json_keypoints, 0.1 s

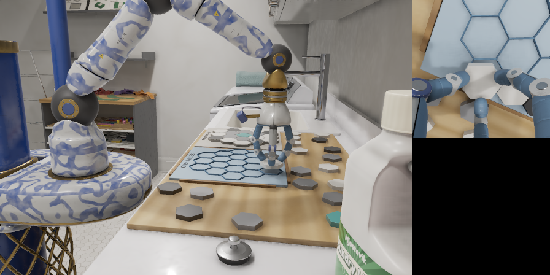R 550 95 60, 0 0 -100, 2 100 0, 36, tips 0 -25 146, 23 13 146, -24 13 146. Base. Camera 526 -784 328, -16 96 -24, 99 17 0
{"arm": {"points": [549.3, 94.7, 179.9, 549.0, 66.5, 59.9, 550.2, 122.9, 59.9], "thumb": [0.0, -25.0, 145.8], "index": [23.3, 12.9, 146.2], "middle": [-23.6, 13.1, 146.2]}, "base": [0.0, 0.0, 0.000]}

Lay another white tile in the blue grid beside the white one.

{"arm": {"points": [548.6, 99.7, 177.6, 548.8, 78.7, 57.6, 548.9, 120.7, 57.6], "thumb": [0.0, -12.0, 140.7], "index": [5.3, 3.0, 137.9], "middle": [-5.7, 3.2, 138.0]}, "base": [0.2, 0.0, 0.001]}
